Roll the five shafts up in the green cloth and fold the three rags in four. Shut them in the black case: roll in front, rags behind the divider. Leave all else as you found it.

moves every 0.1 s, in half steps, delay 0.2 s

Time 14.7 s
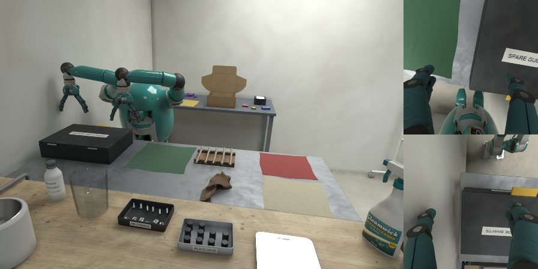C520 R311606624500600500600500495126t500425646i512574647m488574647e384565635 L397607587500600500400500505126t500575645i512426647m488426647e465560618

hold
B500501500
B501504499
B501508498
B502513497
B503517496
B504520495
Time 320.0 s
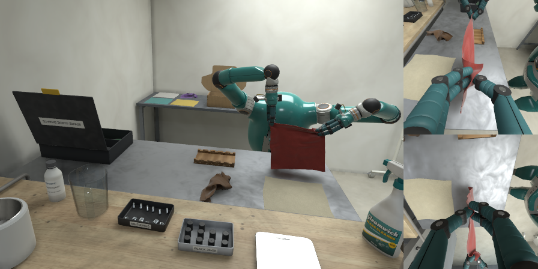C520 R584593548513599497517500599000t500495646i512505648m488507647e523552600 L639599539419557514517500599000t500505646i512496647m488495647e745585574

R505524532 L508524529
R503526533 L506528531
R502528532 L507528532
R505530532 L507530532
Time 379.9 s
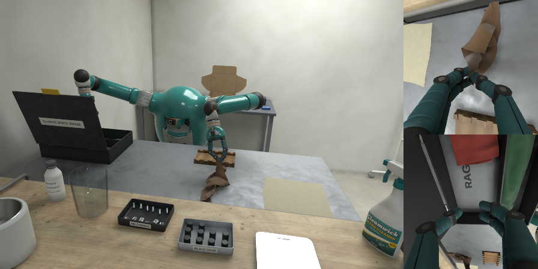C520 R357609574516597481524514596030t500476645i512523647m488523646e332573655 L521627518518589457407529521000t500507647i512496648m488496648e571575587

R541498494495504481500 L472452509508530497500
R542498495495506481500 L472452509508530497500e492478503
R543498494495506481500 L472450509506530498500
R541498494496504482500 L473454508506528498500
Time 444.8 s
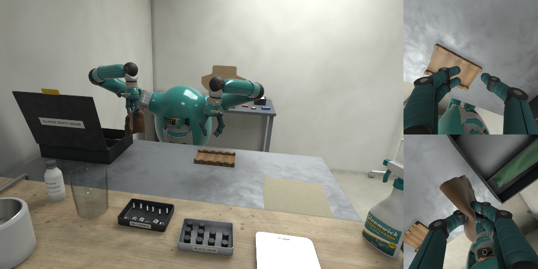C520 R407599584500600500438500578000t500493646i512508647m488507647e349558629 L511608544493600501407494463037t500528645i512473647m488474647e571564592

R454502529500532503500 L502500506502466499500
R454502529500532503500 L501500504502466499500
R454502529500532503500 L501500504503464500500
R455502527501532504500 L502500506504462499500
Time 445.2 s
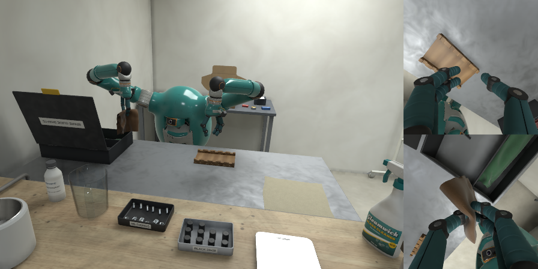C520 R397600591499600500458500591000t500493646i512508647m488507647e343560638 L512608545493600501420495440037t500528645i512473647m488474647e571563593

R457504526501532504500 L501500507504464499500
R460504524501532504500 L499500506503466500500
R463506524501530504500 L500500503503466500500
R469506522500526503500 L501500502502468499500e499490506
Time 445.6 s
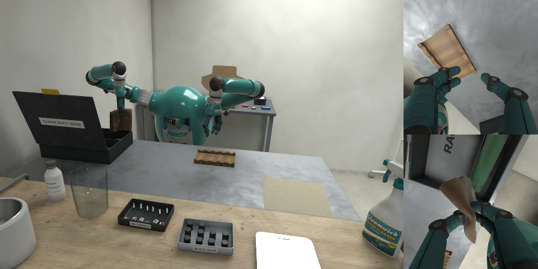C520 R388600597496600501481499598000t500493646i512508647m488507647e338563646 L512608547493600501439497421037t500528645i512473647m488474647e572563594

R472508519500524503500 L501500502502470499500
R475512517500522503500 L498500501502470499500
R480518516500522503500 L500502500503470500500
R481522515500520503500 L500500500503472500500
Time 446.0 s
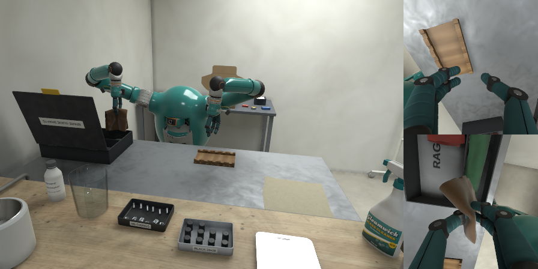C520 R382602601495600501498499600000t500493646i512508647m488507647e336565650 L512608547493600501457498410037t500528645i512473647m488474647e572562595

R483526514498520501500 L500498500502474499500
R484524512498516501500 L500500500502478499500
R487518510498512501500 L500500500500482500500
R494510505500508500500 L500500500500488500500
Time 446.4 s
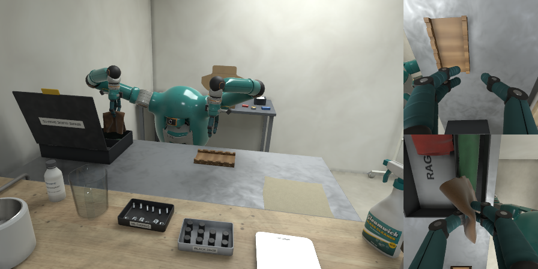C520 R378607604493600501514500599000t500493646i512508647m488507647e333569656 L512608547494600502478500403037t500528645i512473647m488474647e572562595

R498504501
hold
hold
hold
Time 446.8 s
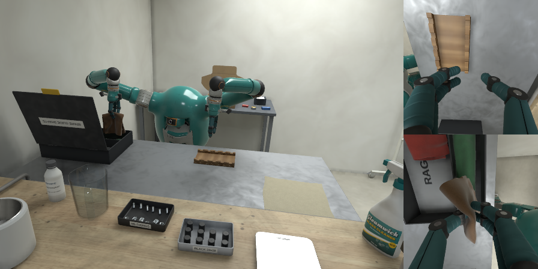C520 R377609605494600501517500598000t500493646i512508647m488507647e333570658 L512608547494600501483500401037t500528645i512473647m488474647e572562595

hold
hold
hold
hold
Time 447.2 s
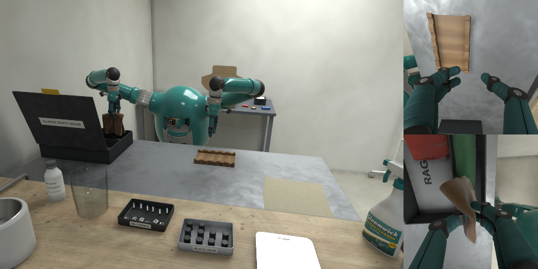C520 R377609605493600501517500599000t500493646i512508647m488507647e333570658 L512608547494600501483500401037t500528645i512473647m488474647e572562595

hold
hold
hold
hold
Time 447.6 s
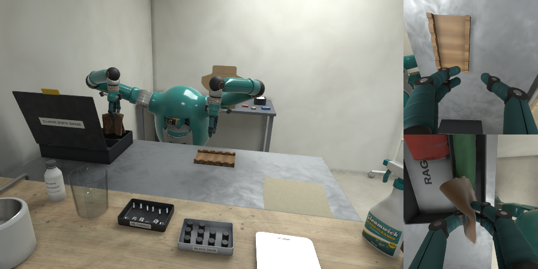C520 R377609605493600501517500599000t500493646i512508647m488507647e333570658 L512608547494600501483500401037t500528645i512473647m488474647e572562595

hold
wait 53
R505510503
R511522504
R514530505
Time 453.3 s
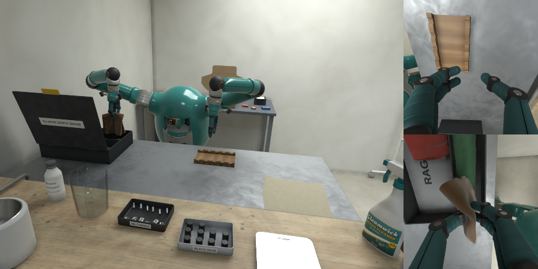C520 R377610605493600501517500599000t500493646i512508647m488507647e333570658 L512608547494600501483500401037t500528645i512473647m488474647e572562595

R512532506
R508532504
R504532502
R500528500
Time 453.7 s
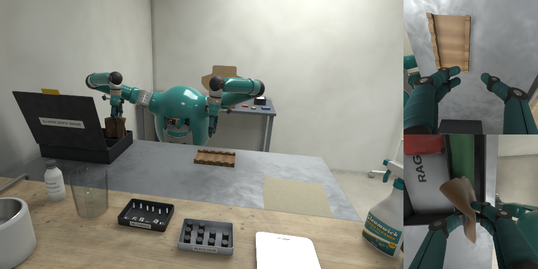C520 R379615606493600501517500599000t500493646i512508647m488507647e332571658 L512608547494600501483500401037t500528645i512473647m488474647e572562595

R499526498
R499522496
R498518491
R498516484502500499500
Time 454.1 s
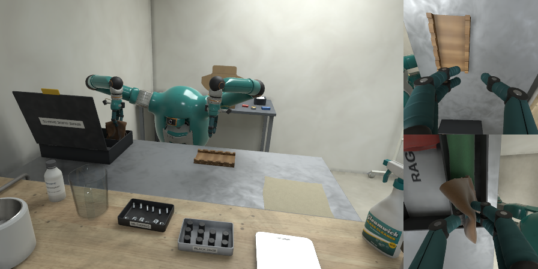C520 R380622606493600501517500599000t500493646i512508647m488507647e332572658 L512608547494600501483500401037t500528645i512473647m488474647e572562595

R497514477505500496500
R496512472505500496500
R495510471503500498500e506490482
R494510469503500498500
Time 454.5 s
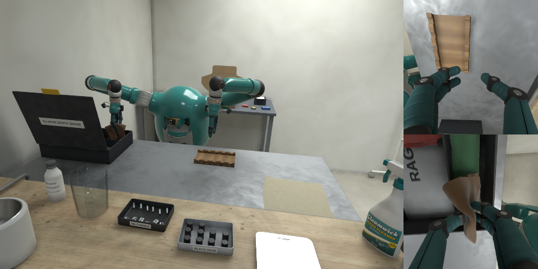C520 R379625601495600504517497598000t500493646i512508647m488507647e332572654 L512608547494600501483500401037t500528645i512473647m488474647e572562595

R494508469503500498500i500490495m500490495
R495508468506500498500
R494508467
R494510467503500498500
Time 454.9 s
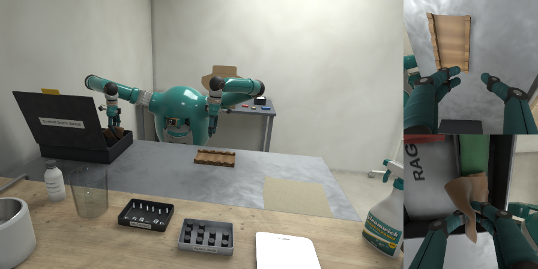C520 R378627596497600507517494598000t500493646i512508647m488507647e333571651 L512608547494600501483500401037t500528645i512473647m488474647e572562595

R495510468503500498500
R495510468503500498500
R495510468503500498500
R494512469
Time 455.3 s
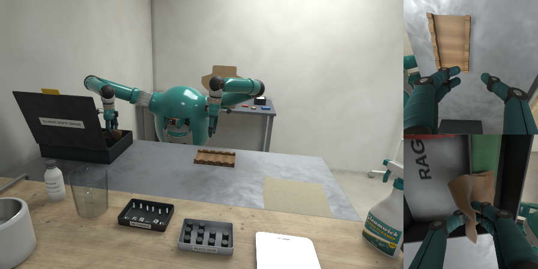C520 R377629588499599510517490598000t500493646i512508647m488507647e336571643 L512608547494600501483500401037t500528645i512473647m488474647e572562595

R494512469502500499500
R495512471503500500500
R495514471504502499500
R495514471
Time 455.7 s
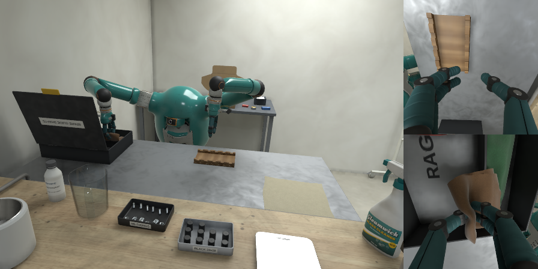C520 R375632581500599513517487598000t500493646i512508647m488507647e338571638 L512608547494600501483500401037t500528645i512473647m488474647e572562595

R496516472502500499500
R496518475502500499500
R496520475503500498500
R496520475
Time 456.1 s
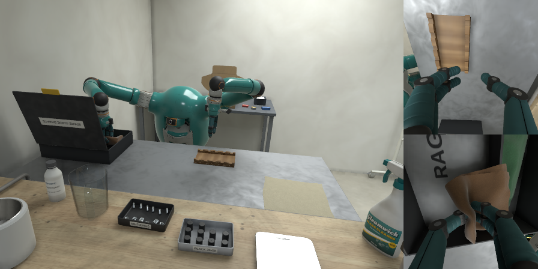C520 R374635575501599515517485597000t500493646i512508647m488507647e340572633 L512608547494600501483500401037t500528645i512473647m488474647e572562595

R497520477500500497500
R497518480e509502483
R498514484502500499500e509498485
R498506491
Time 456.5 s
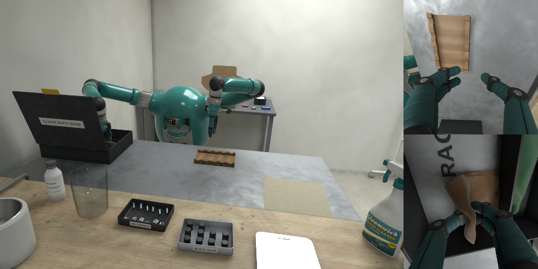C520 R373640570503599516517483597000t500493646i512508647m488507647e341574628 L512608547494600501483500401037t500528645i512473647m488474647e572562595

hold
hold
hold
R499504496
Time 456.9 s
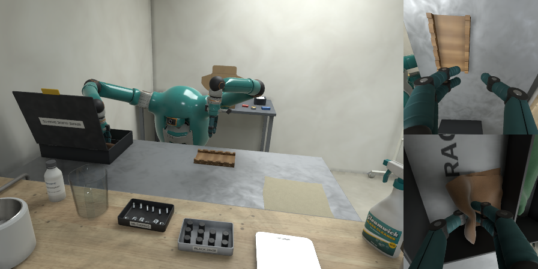C520 R373640569503599517517483597000t500493646i512508647m488507647e342573627 L512608547494600501483500401037t500528645i512473647m488474647e572561595

R500512490
R497516487
R496518485
R497516487
R500514490
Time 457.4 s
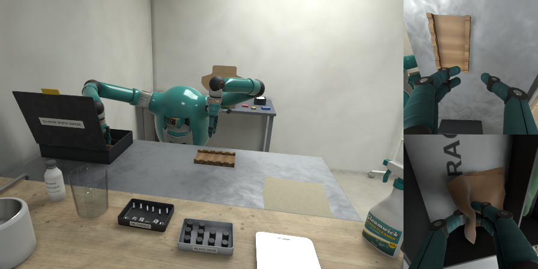C520 R373643567503599517517483597000t500493646i512508647m488507647e343575625 L512608547494600501483500401037t500528645i512473647m488474647e572561595

R499508493
hold
hold
hold
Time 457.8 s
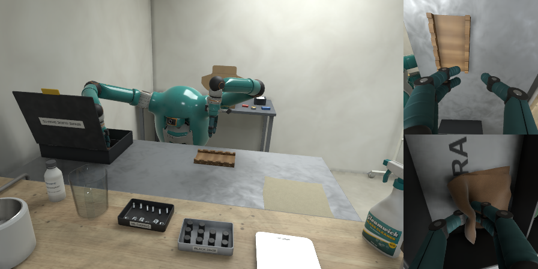C520 R373645565503599517517483597000t500493646i512508647m488507647e343576624 L512608547494600501483500401037t500528645i512473647m488474647e572561595

Rt500510495i500492496m500492496
Rt500499497i500501498m500501498
Rt500487499i500511499m500512499
Rt500483500i500514500m500515500
Rt500485501i500513501m500514501
Rt500493501
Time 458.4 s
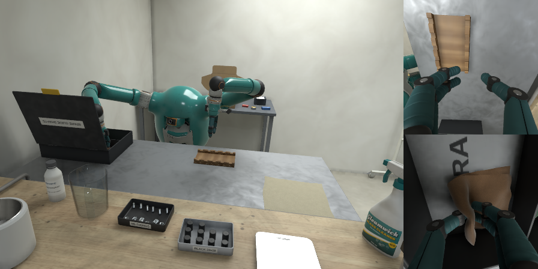C520 R373645565503599517517483597010t500486645i512513646m488513646e343576624 L512608547494600501483500401037t500528645i512473647m488474647e572561595

Rt500498500i500503500m500503500
hold
R500498500
hold
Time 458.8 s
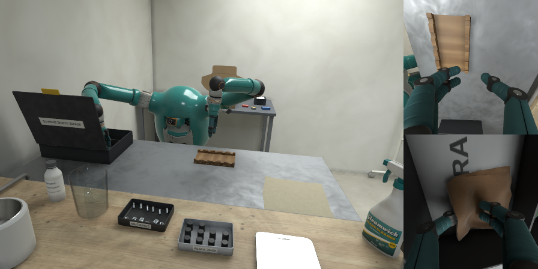C520 R373645565503599517517483597030t500476645i512523647m488523646e343576624 L512608547494600501483500401037t500528645i512473647m488474647e572561595

R499498498
hold
R500498497
hold
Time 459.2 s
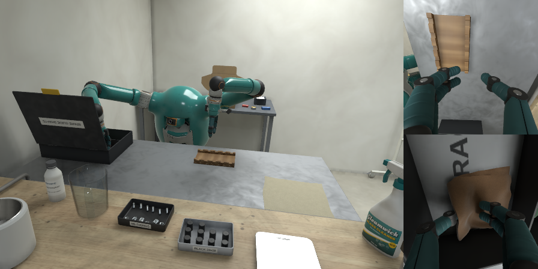C520 R372645565503599517517483597030t500476645i512523647m488523646e343576624 L512608547494600501483500401037t500528645i512473647m488474647e572561595

hold
hold
R499498498
hold
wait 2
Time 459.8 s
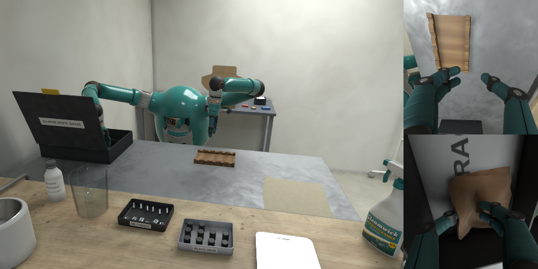C520 R372644565503599517517483597030t500476645i512523647m488523646e344575623 L512608547494600501483500401037t500528645i512473647m488474647e572561595

R499498496491500502500
R498494491480500503500
R499490488472500504500
R499488488472500504500 L500500500
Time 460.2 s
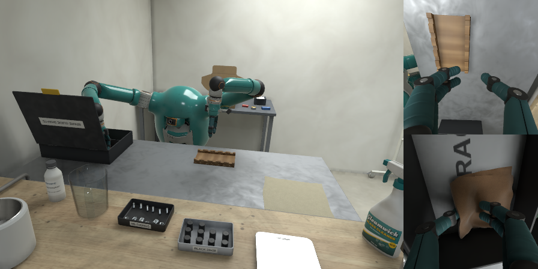C520 R372644563502599510517490598030t500476645i512523647m488523646e342575626 L512608547494600501483500401037t500528645i512473647m488474647e572561595

R499488488474500505500
R499488488475500504500
R499490488480500503500
R499488488481500502500
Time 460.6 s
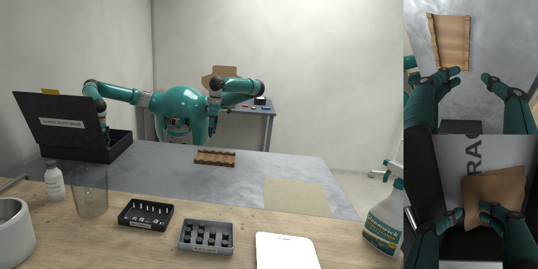C520 R372641560498600490517510598030t500476645i512523647m488523646e339574632 L512608547494600501483500401037t500528645i512473647m488474647e572561595

R499486488482500504500
R498486491485500504500
R499484496491500502500
R499478498
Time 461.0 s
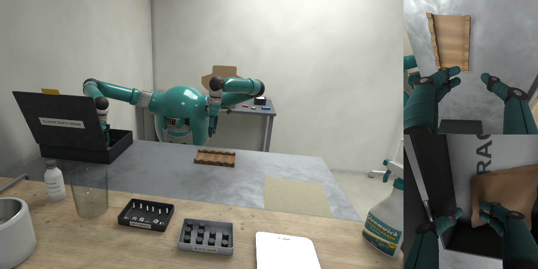C520 R371639558496597478516523596030t500476645i512523647m488523646e338574635 L512608547494600501483500401037t500528645i512473647m488474647e572561595

R500474503
R501470504
R502464509
R503458510
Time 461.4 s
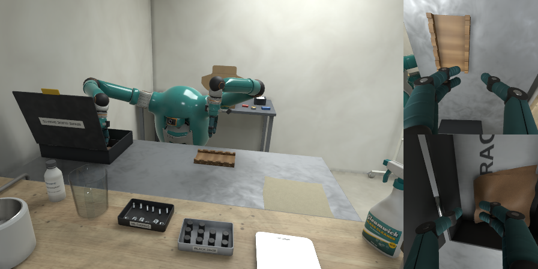C520 R371633558496597476516524596030t500476645i512523647m488523646e337573637 L512608547494600501483500401037t500528645i512473647m488474647e572561595

R505454513502500499500e503482510
R510448520504500499500
R518442526509500498500
R523438530512500499500
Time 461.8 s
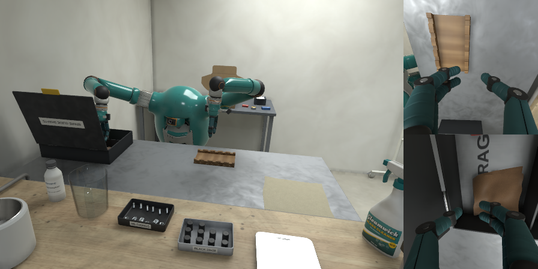C520 R373623561496597478517523596030t500476645i512523647m488523646e338569639 L512608547494600501483500401037t500528645i512473647m488474647e572562595

R525442529512500499500
R521452524510500500500
R513472513507500499500
hold
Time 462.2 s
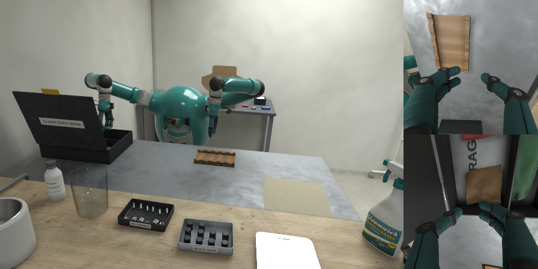C520 R378611567497599485517515597030t500476645i512523647m488523646e340566638 L512608547494600501483500401037t500528645i512473647m488474647e572561595

R500500500
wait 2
B500501500
B500504500
B501507500
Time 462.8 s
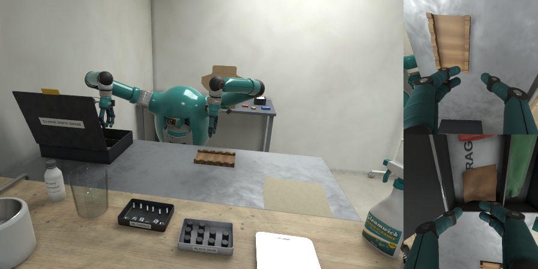C520 R378610568497599486517514598030t500476645i512523647m488523646e340565638 L512608547494600501483500401037t500528645i512473647m488474647e572562595

B501509500
B501512500
B502514500
B502517500
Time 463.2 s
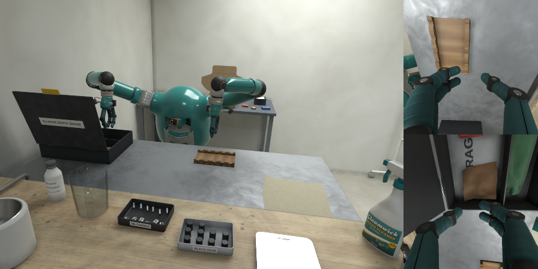C520 R381610567497599486517514598030t500476645i512523647m488523646e344565637 L515608546494600501483500401037t500528645i512473647m488474647e575562594

B502519500
B502521499
B502523499
B503526500
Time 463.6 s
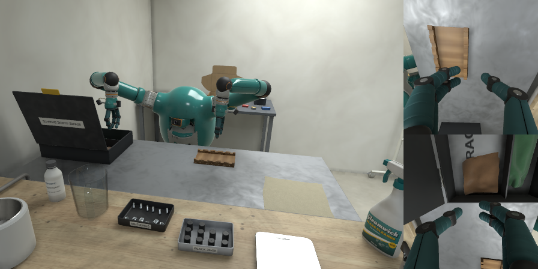C520 R388610565497599486517514598030t500476645i512523647m488523646e352565635 L522608544494600501483500401037t500528645i512473647m488474647e583561592

B503528500
B503529500
B503531500
B504533500
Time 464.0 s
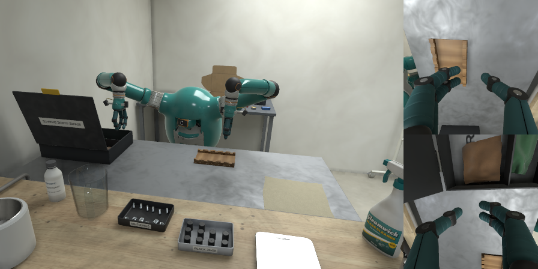C520 R399610562497599486517514598030t500476645i512523647m488523646e363565631 L533608541494600501483500402037t500528645i512473647m488474647e594562588

B504535499
B504536499
B504537500
B504537500
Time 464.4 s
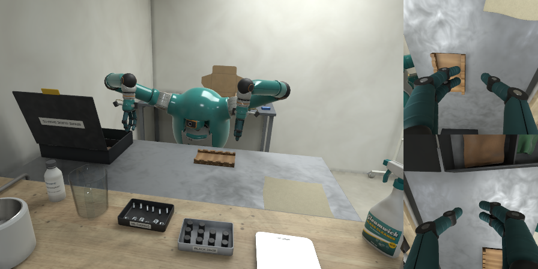C520 R411610559497599486517514598030t500476645i512523647m488523646e373565629 L545608537494600501483500402037t500528645i512473647m488474647e605561585

B504538500
B504540499
B504540499
B504540500
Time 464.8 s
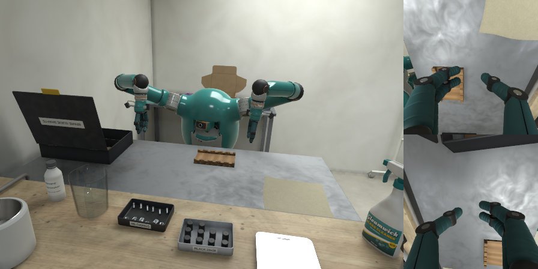C520 R429610554497599486517514598030t500476645i512523647m488523646e393565623 L562608532494600501483500402037t500528645i512473647m488474647e625561580

B505541500
B505540500
B504541499
B504540499
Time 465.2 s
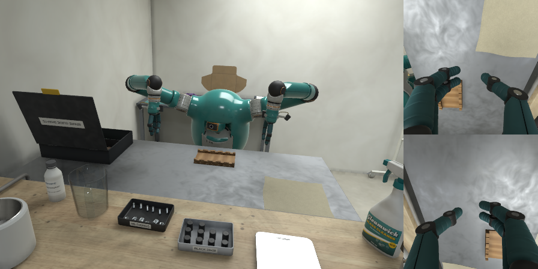C520 R446610549497599486517514597030t500476645i512523647m488523646e410565618 L579608528494600501482500402037t500528645i512473647m488474647e641561575

B504539499
B504539500
B504538500
B504536500
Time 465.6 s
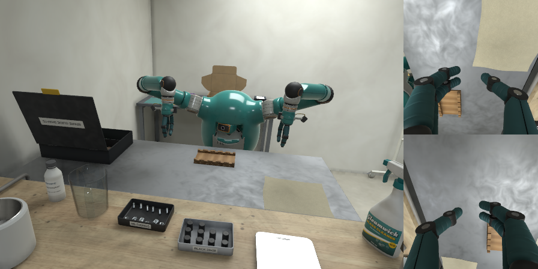C520 R462610545497599486518514597030t500476645i512523647m488523646e427565614 L596608523494600501482500402037t500528645i512473647m488474647e658562570

B504535500
B504534500
B504533499
B503531499
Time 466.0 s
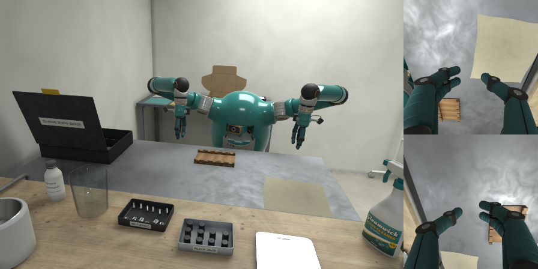C520 R477610540497599486518514597030t500476645i512523647m488523646e441565610 L611608518494600501482500402037t500528645i512473647m488474647e673562565

B503529500
B503527500
B503525500
B502523500
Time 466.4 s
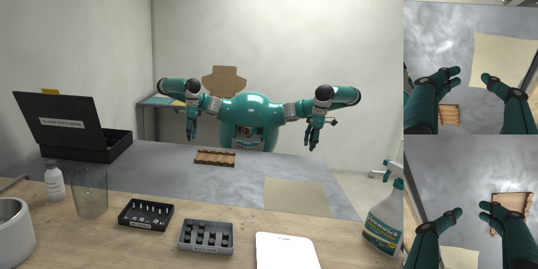C520 R488610537497599486518514597030t500476645i512523647m488523646e451565607 L622608515494600501482500402037t500528645i512473647m488474647e682562562

B502521500
B502519499
B502516499
B502513500
